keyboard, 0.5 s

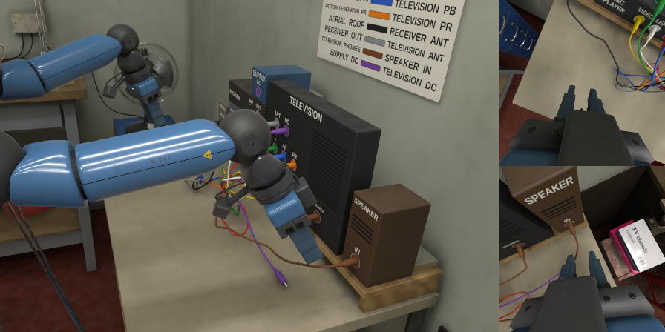R 115 399 548, 51 86 7, 14 0 -99, 27. L -232 375 1060, 27 94 20, 60 0 -80, 27. Base. Camera 1308, 2 43 90, 100 -5 0

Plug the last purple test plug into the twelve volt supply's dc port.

R> a59 f6 s5 i2 e34 j11
